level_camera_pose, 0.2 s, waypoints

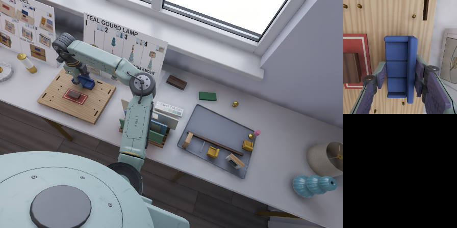R -348 858 570, 0 100 0, 34 0 94, 43. Base. Camera 911, 11 90 43, 99 -12 0
R413714393500600500534500594043 B500500500

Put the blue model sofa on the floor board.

R413715393500600500534500594035
